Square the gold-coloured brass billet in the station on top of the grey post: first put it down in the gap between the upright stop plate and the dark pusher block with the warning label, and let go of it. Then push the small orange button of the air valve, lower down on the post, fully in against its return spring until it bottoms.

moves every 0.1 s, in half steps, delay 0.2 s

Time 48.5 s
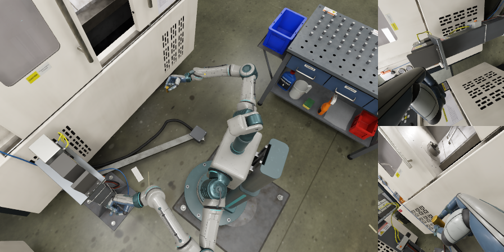C563 R473812470445521419418501557000t515533621i516562622m507533570r492529564l483531557e594768470 L423777277441537428577500436000t521455580i518450619m506463589r491469578l480468571e524782234

R451470409 L500498500500508500500
R451470410 L500500498500508500500
R451470409 L500500500500508500500
R458474423 L500500500502506500500
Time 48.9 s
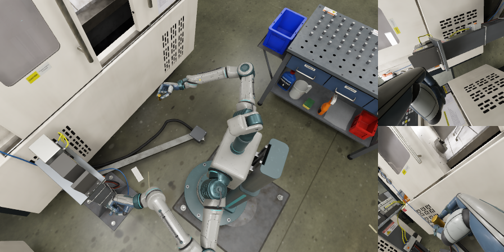C563 R461805448445521419418500557000t516534621i516562622m507533570r492529564l483531557e587767471 L423777278437537432573500432000t521455580i518450619m506463589r491469578l480468571e527784234

R473484451
R486490472 L500500500500502500500
R489492480
R487492476 L500498500500502500500
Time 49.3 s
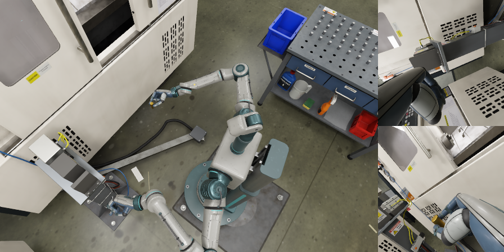C563 R453801433445521419417500557000t516534621i516562622m507533570r492529564l483531557e582771472 L422777278435538434571500429000t521455580i518450619m506463589r491469578l480468571e528784234

R486492474e494548499 Le502504500
R489492478e497558497 L500500500500502500500e500502502
R491492479e497556495 L500500500500504500500e502502502
R482486465e484560491
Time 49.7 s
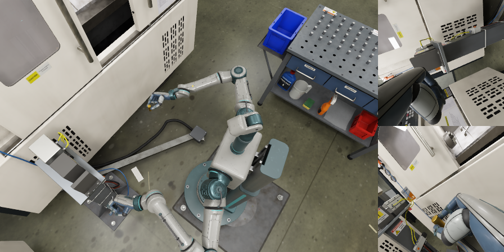C563 R451799428445521419417500556000t516534621i516562622m507533570r492529564l483531557e580780471 L422777278434538435570500428000t521455580i518450619m506463589r491469578l480468571e528785234

R466478440e462566486 L500500500500504502500
R456472422e438566479 L498502500500506500500
R451468417e426554473 L498500498500508500500
R451468410e419544469 L500500498500508500500
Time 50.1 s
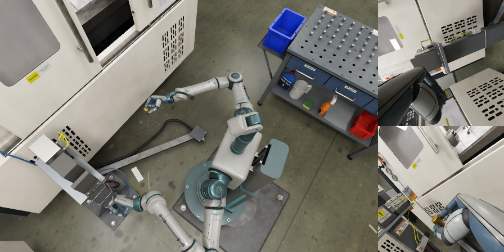C563 R445796418445521419417500556000t516534621i516562622m507533570r492529564l483531557e572793468 L422777278432537437568500426000t521455580i518450619m506463589r491469578l480468571e529786234

R451468409e416532463 L500500500500508500500
R450468407e413524458 L500500500500506500500
R451470409e416516455 L500500500500506500500
R453470408e417510449 L500500500500506500500
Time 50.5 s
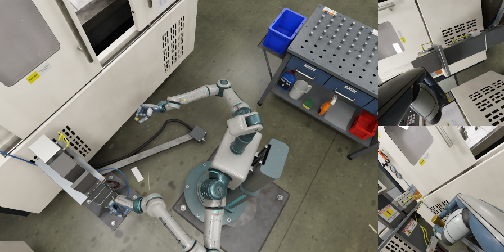C563 R436790401445521419418500557000t516534621i516562622m507533570r492529564l483531557e559800463 L422777278429537441564500423000t521455580i518450619m506463589r491469578l480468571e531787234

R453470408e418502445 L500498498500506500500
R453470408e421494440 L500500498500506500500
R451472409e426490437 L500500500500506500500
R451474410e432484433 L500500500500504500500
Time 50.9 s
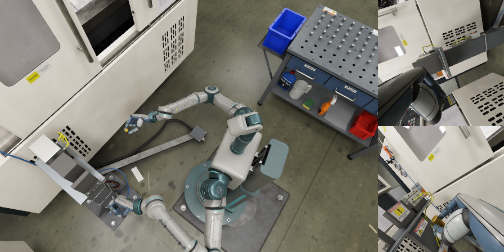C563 R425784381444521419418500557000t516534621i516562622m507533570r492529564l483531557e541802452 L422777278426537444560500420000t521455580i518450619m506463589r491469578l480468571e532788234

R455478416e440482434 L500500500500504500500
R455480420e445482430 L500500500500506500500
R454486424e451480429
R453490428e460480429 L498500500500504500500
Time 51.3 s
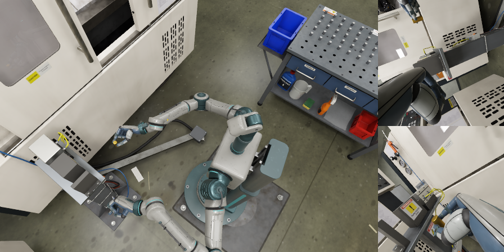C563 R413778360445521419418500557000t516534621i516562622m507533570r492529564l483531557e522798433 L422777278424537447557500418000t521455580i518450619m506463589r491469578l480468571e534788234

R455496434500500502500e466482430
R458500440e472484430 L500500500502504500500
R459504446e476484431
R460504450e481482433 L500500500500502500500
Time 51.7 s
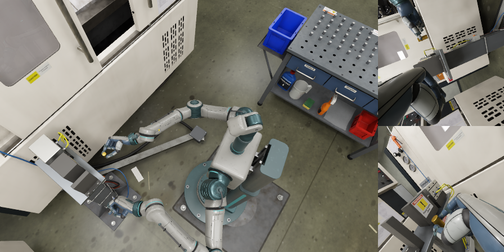C563 R403776344445520419418500557000t516534621i516562622m507533570r492529564l483531557e515794418 L421777278423538449555500416000t521455580i518450619m506463589r491469578l480468571e534789234

R461506453e485480434
R467504460 L500498500500502502500
R475504471 L500498500500504502500
R486502483 L502500500
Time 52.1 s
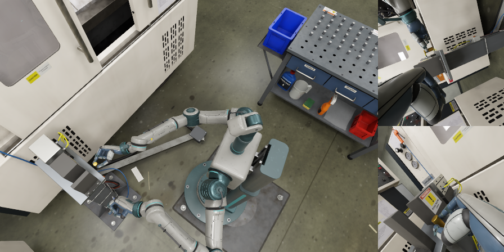C563 R395777333445520419417500556000t516534621i516562622m507533570r492529564l483531557e511789403 L421777278422538450554500416000t521455580i518450619m506463589r491469578l480468571e535789234

R492500494
L500500500
hold
hold
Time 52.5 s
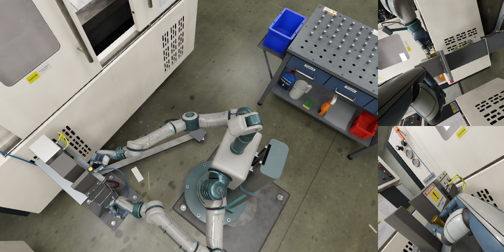C563 R392778329445520419418500557000t516534621i516562622m507533570r492529564l483531557e511787399 L421777278421537452552500415000t521455580i518450619m506463589r491469578l480468571e535790234

R491504498e501488494
R485508497e497480484
R487508497e499486486
R494512499e499494494
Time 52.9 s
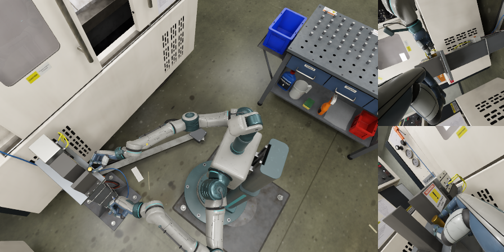C563 R390778329445520419418500557000t516534621i516562622m507533570r492529564l483531557e510785397 L421777278421537452552500415000t521455580i518450619m506463589r491469578l480468571e535789234

R498510500
R500508500
hold
hold
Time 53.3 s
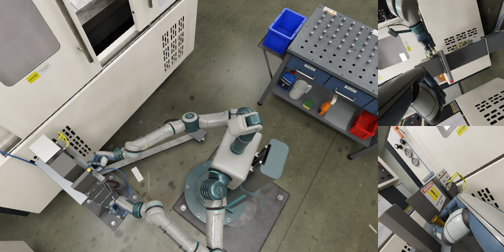C563 R389781329444520419418500557000t516534621i516562622m507533570r492529564l483531557e510785397 L421777278421537452552500415000t521455580i518450619m506463589r491469578l480468571e535789234

hold
R500502500498500500500
R500506500
R500506500498500502500
hold
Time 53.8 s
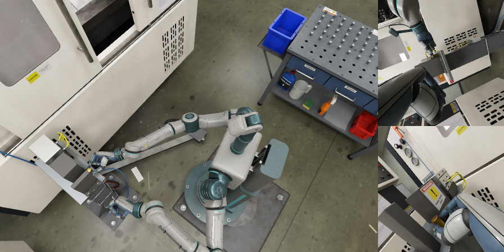C563 R389781329444519419418500557000t516534621i516562622m507533570r492529564l483531557e510785396 L421777278421537452552500415000t521455580i518450619m506463589r491469578l480468571e535789234

hold
Rt501511496i501489498r500500499l501500500
Rt500504499i500496499l501500500
Rt500499500i500501500r499500500l500500501
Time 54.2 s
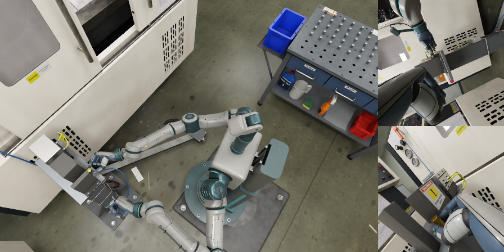C563 R389782329444518419418499557000t516534621i516562622m507533570r492529564l483531557e510786396 L421777278421537452552500415000t521455580i518450619m506463589r491469578l480468571e535789234

Rt500497500i500503500r499500500l500500501
Rt500495499i500505500r499500500
R500500500t499489500i500511500m500500506r500501506l500500506
Ri499508500m500501505r500501507l500500505
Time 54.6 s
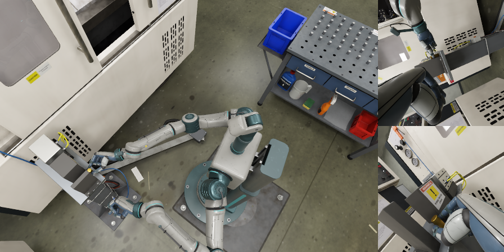C563 R389782329444519419418499557002t516531621i516564622m507533570r492529565l482531557e510786396 L421777278421537452552500415000t521455580i518450619m506463589r491469578l480468571e535789234

Rt499494501m500502511r500501504l500501507
Rm500501506r500501503l500501503
Rt499497501i500501500m500501504r500501503l501500506
Rm500501503r500501503l500500505
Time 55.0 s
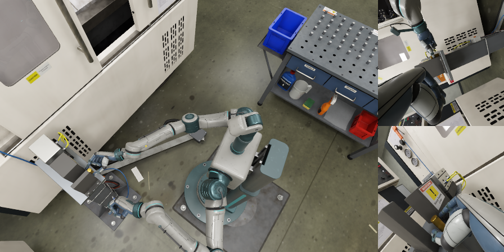C563 R389782329444519419418500557015t515523621i515573623m507533576r492530571l482531562e510786397 L421777278421537452552500415000t521455580i518450619m506463589r491469578l480468571e535789234

Rr500501503
R500500498t499496501m500501503r500501503
Rm499501503l500501502
Rm499501503l500501502
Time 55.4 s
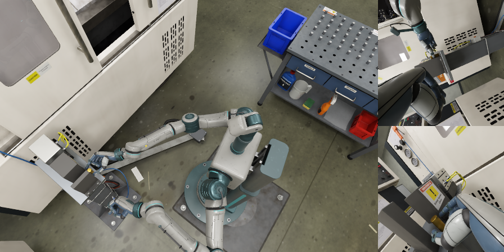C563 R389782329444519419418500557017t515523622i515574623m507535582r492531576l482531568e510786397 L421777278421537452552500415000t521455580i518450619m506463589r491469578l480468571e535789234

R502500500t500495501m500501503l500501502 L500500502
R511500514 L503500512500498500500
R523500530 L504498526500496500500
R531498548t500498500 L507498539500494500500
R540496561t500502499e517526586 L509498549500494500500
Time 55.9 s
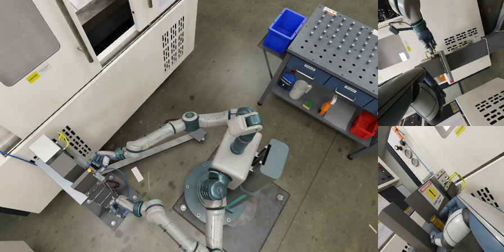C563 R392782332444519419418499557021t515519623i515574623m507536586r492532578l481532570e511788403 L422777281421537451553500415000t521455580i518450619m506463589r491469578l480468571e533789234

R546492570e523522591 L509500557500492498500
R551486581e530514598 L508500564500490498500
R552482587500498498500t500501500e538508596 L506498570500490500500
R555478590 L502498573500490500500
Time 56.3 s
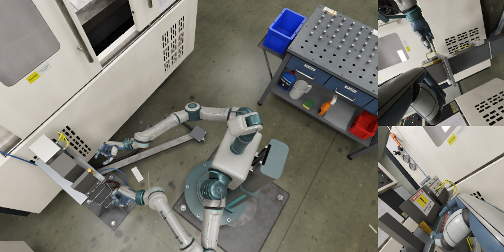C563 R400780344444519419418499557020t515520622i515574623m507536586r492532578l481532570e514792417 L423777291424538447558500418000t521455580i518450619m506463589r491469578l480468571e527785234

R555476590 L494502573500488500500
R553478591 L483504571500486500500
R553478591e558492577 L475504571500488500500
R553476591 L470504568500488500500
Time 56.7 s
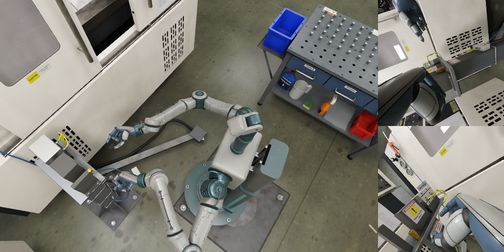C563 R413775364444519419418500557019t515521622i515574623m507536586r492532578l481532570e523793438 L423777307429538440564500424000t521455580i518450619m506463589r491469578l480468571e509777238

R555476592 L467504565500488500500
R556474594 L463504564498488500500
R555476592e576480557 L460506560498488500500
R555476590e581484550 L457508555500488500500
